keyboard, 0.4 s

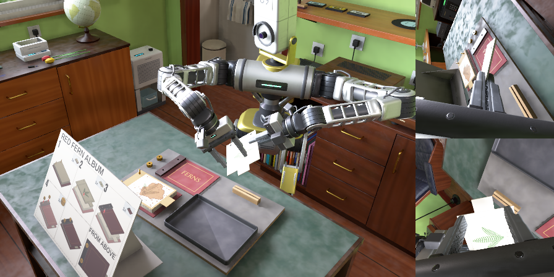R 80 667 892, 57 82 -4, -82 57 -3, 60. L 152 690 1010, -79 56 25, 57 82 -6, 1. Base. Camera 1718, 0 56 83, 100 -1 0

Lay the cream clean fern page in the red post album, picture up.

R> d2 s2 e1 l1 L> x1
